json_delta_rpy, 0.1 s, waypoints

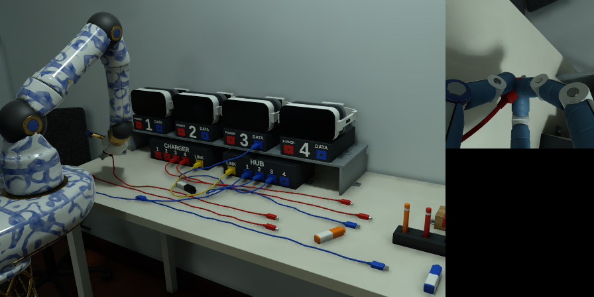R 505 240 77, 37 75 -55, 90 -13 42, 4, tips 0 -12 145, 3 2 141, -11 8 146. Base. Camera -526 -1036 612, 76 56 -33, 58 -81 -6

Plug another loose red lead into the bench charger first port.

{"arm": {"position": {"x": 6.9, "y": -7.5, "z": 1.1}, "rotation": {"roll": 0.3, "pitch": -0.1, "yaw": -5.1}, "grip": 0.00, "thumb": {"thumb_x": 0.0, "thumb_y": 7.5, "thumb_z": -3.7}, "index": {"index_x": -1.1, "index_y": -0.8, "index_z": -0.8}, "middle": {"middle_x": 8.3, "middle_y": -11.4, "middle_z": -6.9}}, "base": {"forward": 0.0, "left": 0.7, "turn_left": 0.0}}
